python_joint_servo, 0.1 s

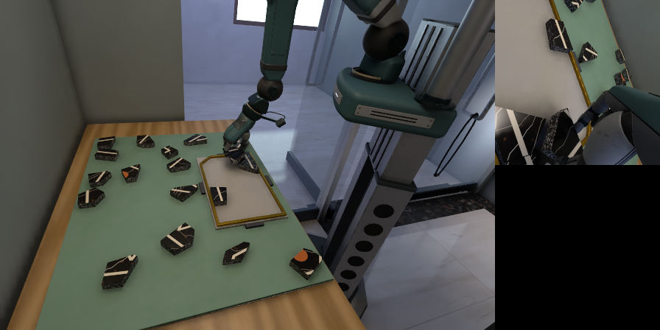R joints -22 48 133 -32 -34, 428 146 65, 10 -32 -94, 64 74 -18, 24, tips 15 19 124, 16 72 125, 6 45 64. Torso joints 808. Base. Camera 261 866 515, 13 -82 -56, -97 -23 11
arm.servo_j([-0.392, 0.838, 2.322, -0.552, -0.588])
arm.gripper.move(0.024)
arm.move_thumb(0.015, 0.019, 0.124)
arm.move_index(0.016, 0.072, 0.125)
arm.move_middle(0.006, 0.045, 0.064)
torso.move(0.808)
base.move(0.000, 0.000, 0.000)

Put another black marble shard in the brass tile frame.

arm.servo_j([-0.393, 0.862, 2.311, -0.566, -0.587])
arm.gripper.move(0.010)
arm.move_thumb(0.016, 0.029, 0.123)
arm.move_index(0.016, 0.062, 0.123)
